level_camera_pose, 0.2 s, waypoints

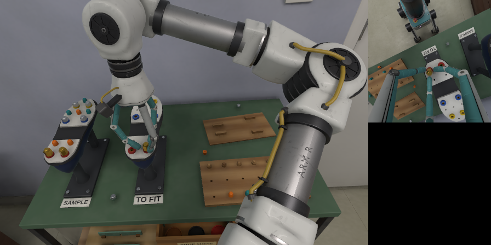R -119 406 374, -1 100 0, -58 0 81, 25, tips 0 -18 199, 17 9 200, -16 9 200. Base. Camera 590, -4 67 74, 100 6 0
R470601344499600500442500581025t500500500i500500500m500500500 B500500500

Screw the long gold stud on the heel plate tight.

R470601344499600499444500583013t500505500i495497500m505497500
